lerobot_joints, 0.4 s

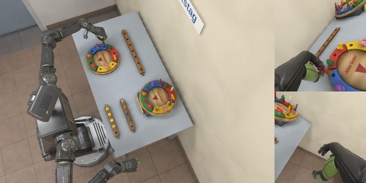R joints 59 111 -64 132 69 -48 44, 351 -430 235, 5 -1 -100, 99 -15 5, 60, tips 15 9 125, 24 84 126, 6 84 125, -10 40 66, -21 39 60. L joints 58 80 -66 65 118 -51 -51, 483 573 146, 6 -1 -100, -92 38 -6, 3, tips 15 -38 124, 24 -54 125, 7 -57 125, -10 -43 56, -22 -42 51. Torso joints 454. Base. Camera 347 -509 1712, 14 33 -93, 93 -37 1
{"right_j1.pos": 58.9, "right_j2.pos": 111.2, "right_j3.pos": -63.7, "right_j4.pos": 132.0, "right_j5.pos": 69.2, "right_j6.pos": -48.4, "right_j7.pos": 43.8, "right_grip.pos": 62, "right_thumb_x.pos": 14.8, "right_thumb_y.pos": 9.4, "right_thumb_z.pos": 124.5, "right_index_x.pos": 24.0, "right_index_y.pos": 84.5, "right_index_z.pos": 125.8, "right_middle_x.pos": 6.1, "right_middle_y.pos": 84.2, "right_middle_z.pos": 125.2, "right_ring_x.pos": -10.2, "right_ring_y.pos": 39.8, "right_ring_z.pos": 65.7, "right_little_x.pos": -21.2, "right_little_y.pos": 38.8, "right_little_z.pos": 59.9, "left_j1.pos": 58.4, "left_j2.pos": 79.9, "left_j3.pos": -65.9, "left_j4.pos": 64.9, "left_j5.pos": 118.0, "left_j6.pos": -51.3, "left_j7.pos": -51.2, "left_grip.pos": 3, "left_thumb_x.pos": 15.0, "left_thumb_y.pos": -38.0, "left_thumb_z.pos": 124.1, "left_index_x.pos": 24.1, "left_index_y.pos": -54.2, "left_index_z.pos": 125.0, "left_middle_x.pos": 6.6, "left_middle_y.pos": -57.0, "left_middle_z.pos": 124.8, "left_ring_x.pos": -10.1, "left_ring_y.pos": -43.5, "left_ring_z.pos": 55.7, "left_little_x.pos": -22.0, "left_little_y.pos": -41.9, "left_little_z.pos": 50.8, "t1.pos": 453.9, "forward.pos": 0.0, "left.pos": 0.0, "turn_left.pos": 0.0}

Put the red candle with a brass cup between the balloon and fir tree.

{"right_j1.pos": 58.9, "right_j2.pos": 111.2, "right_j3.pos": -63.7, "right_j4.pos": 132.0, "right_j5.pos": 69.2, "right_j6.pos": -48.4, "right_j7.pos": 43.8, "right_grip.pos": 63, "right_thumb_x.pos": 14.9, "right_thumb_y.pos": 9.4, "right_thumb_z.pos": 124.5, "right_index_x.pos": 24.0, "right_index_y.pos": 84.6, "right_index_z.pos": 125.8, "right_middle_x.pos": 6.0, "right_middle_y.pos": 84.9, "right_middle_z.pos": 125.3, "right_ring_x.pos": -10.2, "right_ring_y.pos": 39.9, "right_ring_z.pos": 65.0, "right_little_x.pos": -20.9, "right_little_y.pos": 38.7, "right_little_z.pos": 59.9, "left_j1.pos": 55.7, "left_j2.pos": 78.6, "left_j3.pos": -65.9, "left_j4.pos": 63.1, "left_j5.pos": 120.1, "left_j6.pos": -49.0, "left_j7.pos": -53.6, "left_grip.pos": 0, "left_thumb_x.pos": 16.2, "left_thumb_y.pos": -49.2, "left_thumb_z.pos": 119.7, "left_index_x.pos": 22.4, "left_index_y.pos": -49.2, "left_index_z.pos": 123.2, "left_middle_x.pos": 6.1, "left_middle_y.pos": -50.0, "left_middle_z.pos": 121.7, "left_ring_x.pos": -10.4, "left_ring_y.pos": -42.9, "left_ring_z.pos": 55.9, "left_little_x.pos": -21.5, "left_little_y.pos": -41.5, "left_little_z.pos": 51.1, "t1.pos": 453.9, "forward.pos": 0.0, "left.pos": 0.0, "turn_left.pos": 0.0}
